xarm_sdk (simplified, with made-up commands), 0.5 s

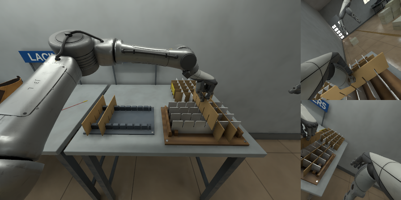R 503 -450 251, 0 0 -100, 100 0 0, 104, tips 9 -10 133, 25 112 135, 7 113 135, -11 113 131. L 605 -168 160, 2 -14 -99, -14 98 -14, 0, tips 18 -45 133, 18 -57 135, 7 -49 67, -11 -47 60. Base. Head 9 33. Camera 142 11 439, 82 13 -55, 15 -99 0
right.set_servo_cartesian([503.1, -449.5, 250.9, -179.9, -0.1, 90.0])
right.set_gripper_position(850)
right.move_thumb(8.8, -10.0, 133.1)
right.move_index(24.9, 112.3, 134.9)
right.move_middle(6.5, 112.7, 135.3)
right.move_ring(-11.4, 113.1, 131.3)
left.set_servo_cartesian([605.0, -168.2, 159.8, -172.1, 0.1, -171.6])
left.set_gripper_position(0)
left.move_thumb(17.8, -45.4, 133.2)
left.move_index(18.0, -57.3, 135.3)
left.move_middle(7.2, -48.8, 67.5)
left.move_ring(-10.8, -47.0, 60.3)
base.move(0.0, 0.0, 0.0)
head.move(8.8, 33.2)

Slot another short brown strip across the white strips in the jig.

right.set_servo_cartesian([503.3, -449.8, 250.7, -179.9, -0.1, 90.0])
right.move_thumb(8.8, -9.9, 133.1)
right.move_index(24.9, 112.2, 134.9)
left.set_servo_cartesian([605.2, -168.7, 108.8, -172.2, 0.1, -171.7])
left.move_thumb(21.8, -84.3, 110.2)
left.move_index(27.0, -15.3, 106.3)
left.move_middle(7.2, -48.7, 67.8)
left.move_ring(-10.7, -46.3, 60.4)
base.move(-0.1, -0.1, 0.0)
